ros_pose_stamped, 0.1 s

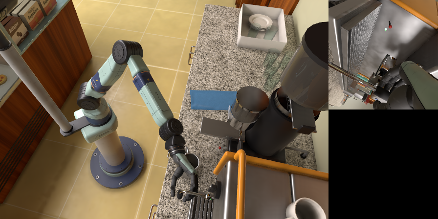R 126 -693 1116, -80 -58 -18, 59 -81 -1, 27, tips 15 25 125, 21 68 125, 4 68 125, -12 68 122, -27 72 109. Camera -9 -803 1902, 29 47 -83, 85 -52 0
pose: {position: {x: 0.1263, y: -0.6928, z: 1.1162}, orientation: {x: 0.730, y: 0.239, z: -0.610, w: 0.196}}
gripper: {position: 0.0274}
thumb: {thumb_x: 0.0153, thumb_y: 0.0252, thumb_z: 0.1247}
index: {index_x: 0.0208, index_y: 0.0677, index_z: 0.1253}
middle: {middle_x: 0.0042, middle_y: 0.0675, middle_z: 0.1251}
ring: {ring_x: -0.0123, ring_y: 0.0682, ring_z: 0.1217}
little: {little_x: -0.0273, little_y: 0.0724, little_z: 0.1093}

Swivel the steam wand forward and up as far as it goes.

pose: {position: {x: 0.1267, y: -0.6929, z: 1.1170}, orientation: {x: 0.730, y: 0.239, z: -0.609, w: 0.197}}
gripper: {position: 0.0186}
thumb: {thumb_x: 0.0153, thumb_y: 0.0302, thumb_z: 0.1247}
index: {index_x: 0.0208, index_y: 0.0627, index_z: 0.1253}
middle: {middle_x: 0.0042, middle_y: 0.0625, middle_z: 0.1251}
ring: {ring_x: -0.0123, ring_y: 0.0632, ring_z: 0.1217}
little: {little_x: -0.0273, little_y: 0.0674, little_z: 0.1093}
